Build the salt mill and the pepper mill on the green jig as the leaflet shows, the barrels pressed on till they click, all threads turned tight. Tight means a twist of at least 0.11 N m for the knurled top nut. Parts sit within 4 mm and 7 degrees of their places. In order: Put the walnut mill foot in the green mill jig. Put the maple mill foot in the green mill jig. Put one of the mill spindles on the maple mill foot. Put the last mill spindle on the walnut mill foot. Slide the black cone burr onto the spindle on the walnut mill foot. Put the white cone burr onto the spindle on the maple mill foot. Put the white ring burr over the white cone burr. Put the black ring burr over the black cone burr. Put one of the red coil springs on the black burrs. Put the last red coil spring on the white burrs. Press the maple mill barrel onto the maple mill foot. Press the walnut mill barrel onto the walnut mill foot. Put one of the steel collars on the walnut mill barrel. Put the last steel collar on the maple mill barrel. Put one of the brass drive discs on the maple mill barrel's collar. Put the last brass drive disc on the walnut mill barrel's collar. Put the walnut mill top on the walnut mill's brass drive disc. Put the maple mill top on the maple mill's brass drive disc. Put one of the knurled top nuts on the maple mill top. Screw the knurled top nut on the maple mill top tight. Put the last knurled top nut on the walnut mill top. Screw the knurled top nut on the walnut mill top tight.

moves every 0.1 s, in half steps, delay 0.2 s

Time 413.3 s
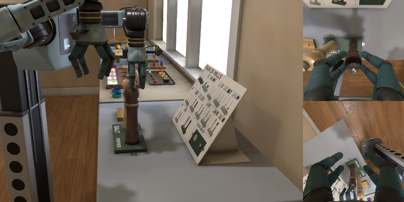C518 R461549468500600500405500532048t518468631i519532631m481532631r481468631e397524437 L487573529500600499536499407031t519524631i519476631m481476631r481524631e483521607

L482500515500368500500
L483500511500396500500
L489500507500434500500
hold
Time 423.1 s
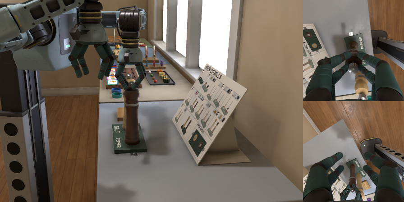C518 R460549467500600500405500532048t518468631i519532631m481532631r481468631e397524437 L483573523500600500401500512006t519513629i519491627m481483630r481517630e481521600

L492498504500530500500t500494497i500510494m500527486r500473486
L492498504500530500500t500500501i500501499m500518492r500482492
L494498504500530500500t500506503i500492504m500508497r500491497
L494498504500530500500t500510503i500487505m500502499r500497499
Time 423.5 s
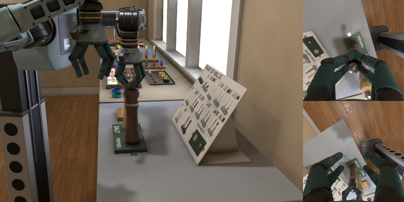C518 R461549468500600500405500532048t518468631i519533631m481532631r481468631e397524437 L482573523500600500404500528000t519508626i519497624m481484630r481517630e481522600

L494498504500530500500r500497499
L494498504500530500500t500496498i500506497m500516493r500484493
L494500504500530500500t500483493i500523488m500530485r500471485
L494498504500530500500t500479490i500529483m500535480r500465480
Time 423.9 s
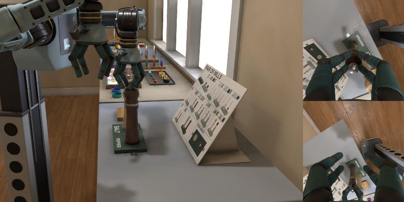C518 R460549468500600500405500532048t518468631i519532631m481532631r481468631e397524437 L481573523500600500410500544014t519517629i519486629m481482630r481518631e481522600

L494498506500530500500t500486493i500520487r500466480
L494498506500530500500t500493497i500510495m500526487r500473487
L494498506498530499500t500499500i500501500m500518493r500482493
L494498504498528499500t500506502i500492503m500508497r500491497
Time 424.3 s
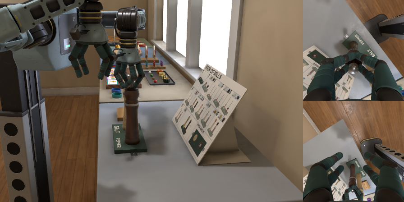C518 R461549467500600500405500532048t518468631i519532631m481532631r481468631e397524437 L481573524500600500419500558000t519508626i519498624m481484630r481517630e481522601

L494498504500528500500t500509504i500487505m500502500r500497500
L496498507500530500500t500508503r500497499
L496498507500530500500t500496499i500505498m500516494r500484494
L496500507500530500500t500483492i500523488m500530485r500470485
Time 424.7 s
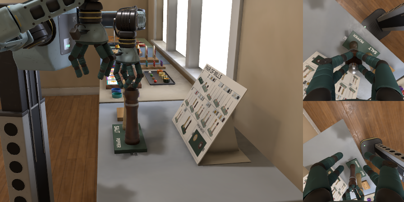C518 R460549468500600500405500532048t518468631i519533631m481532631r481468631e397524437 L480573524500600500431500572012t519516630i519488629m481482631r481518631e481522601

L496500507500530500500t500479489i500529482m500535479r500465479
L496498507500530500500t500486492i500520486
L496498507500530500500t500493497i500510494m500527486r500473486
L496498507500530500500t500499500i500501499m500518492r500482492
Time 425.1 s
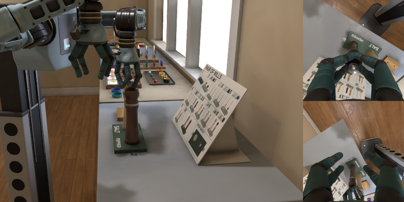C518 R460549467500600500405500532048t518468631i519532631m481532631r481468631e397524437 L479573525500600500444500583000t519508626i519498624m481484630r481516630e481522602

L496498507501530498500t500506502i500492503m500508497r500492497
L496498507501530498500t500510503i500487505m500502499r500498499
L496498507500530500500m500503499r500497499
L496498507500528500500t500496499i500505498m500516494r500483494
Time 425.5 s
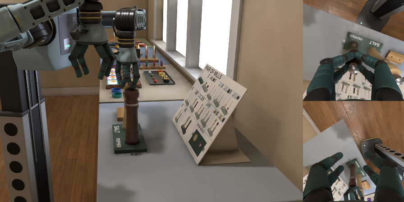C518 R461549468500600500405500532048t518468631i519532631m481532631r481468631e397524437 L479573526500600500457500590001t519511628i519494626m481483631r481517631e482522602

L496500507500528500500t500483492i500523487m500529485r500470485
L498498506500524500500t500479489i500529482m500535479r500465479
L499498504500516500500t500486493i500520487r500466480
L499498504t500494497i500510494m500527486r500473486
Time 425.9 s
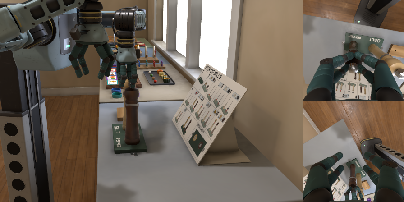C518 R461549468500600500405500532048t518468631i519533631m481532631r481468631e397524437 L479573526500600500474500596000t519507626i519497624m481483630r481516630e482522603

Lt500500501i500501499m500518492r500482492
Lt500506503i500492504m500509497r500492497
Lt500510503i500487505m500503499r500498499
Lt500508503i500489505
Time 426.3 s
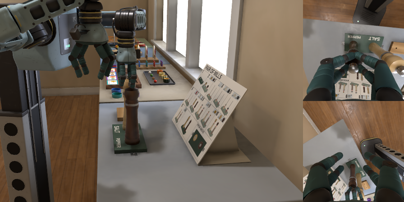C518 R460549467500600500405500532048t518468631i519532631m481532631r481468631e397524437 L479573527500600500477500597000t519509627i519496624m481483630r481516630e482522603

Lt500497498i500504498m500515494r500485494
Lt500495498i500506498m500512495r500487495
Lt500502501i500497501m500503499r500496499
Lt500511503i500486504m500495500r500505500
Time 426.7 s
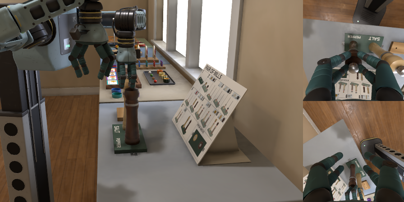C518 R460549467500600500405500532048t518468631i519532631m481532631r481468631e397524437 L479573527500600500477500597008t519514629i519489627m481483630r481517630e482522603

Lt500512503i500484504m500493501r500507501
Lm500493501r500507501
Lm500496501r500504501
hold
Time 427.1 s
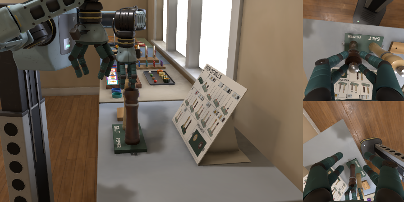C518 R460549468500600500405500532048t518468631i519532631m481532631r481468631e397524437 L479573527500600500477500597028t519523631i519479630m481478631r481522631e482522603

Li500499500
L498498499500484500500
L499498496500460500500
L503498491500422500500m500501500
L506500487500388500500i500501500
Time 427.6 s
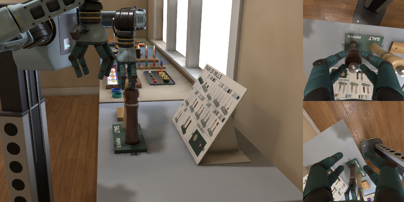C518 R460549468500600500405500532048t518468631i519532631m481532631r481468631e397524437 L479573526500600500475500597033t519525631i519475631m481475631r481524631e482522603

L512498485498364499500
L515498488498354499500
L518498491500350500500e496502488
L520498496500348500500e497504490
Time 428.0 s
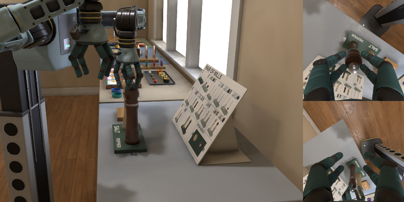C518 R460549467500600500405500532048t518468631i519532631m481532631r481468631e397524437 L480573524499600500429499571032t519525631i519476631m481476631r481524631e481521601

L521498501500346500500e499506497
L521500507501346498500
L520500511501348498500
L518500517501348498500
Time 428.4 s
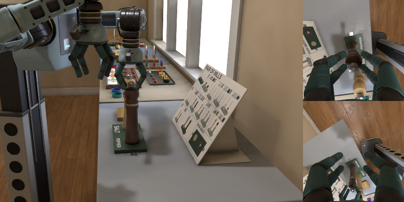C518 R460549468500600500405500532048t518468631i519532631m481532631r481468631e397524437 L483573523499600500400499494032t519525631i519476631m481476631r481524631e481522600

L514498520500348500500
L511498523500346500500
L506498525500346500500
L500500525500346500500
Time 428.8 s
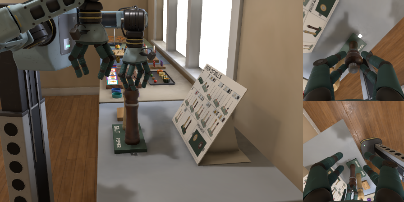C518 R460549467500600500405500532048t518468631i519532631m481532631r481468631e397524437 L487573525500600500439500420032t519525631i519476631m481476631r481524631e481522601

L495500526500346500500
L490498524500348500500
L486498523500348500500
L483498519500346500500
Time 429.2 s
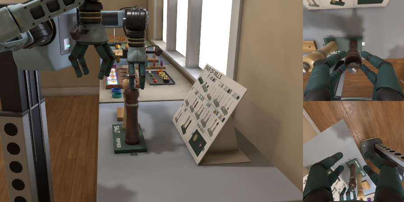C518 R461549468500600500405500532048t518468631i519532631m481532631r481468631e397524437 L487573528500600500521500402032t519525631i519476631m481476631r481524631e482521605

L480498516502346501500
L476498513502346501500e501504503
L474500508502346501500
L474500502500346500500
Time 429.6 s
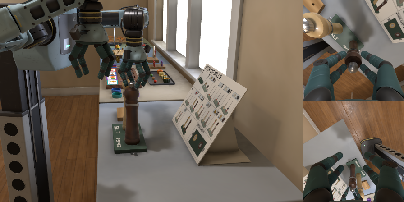C518 R460549468500600500405500532048t518468631i519532631m481532631r481468631e397524437 L485573531500600499588499452032t519525631i519476631m481476631r481524631e483521608

L476500496499348502500
L477498492499348502500
L480498489500364500500
L484498490500388500500
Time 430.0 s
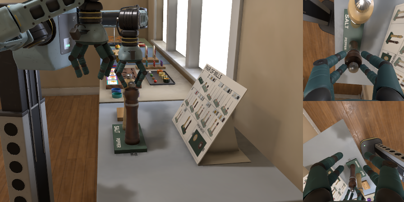C518 R460549468500600500405500532048t518468631i519532631m481532631r481468631e397523437 L481573532500600500594500535032t519525631i519476631m481476631r481524631e483521608

L492500493500424500500
L494500498500458500500
hold
hold
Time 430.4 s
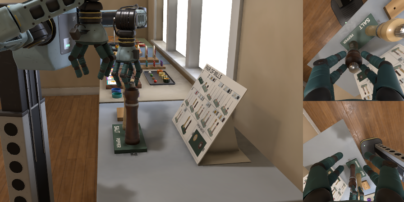C518 R460549467500600500405500532048t518468631i519532631m481532631r481468631e397523437 L479573530500600500551500586032t519525631i519476631m481476631r481524631e483520606

hold
hold
Lt500491500i500508500m500506500r500491500
Lt500489500i500511500r500489500
Lt500495500i500507501m500506500r500494500
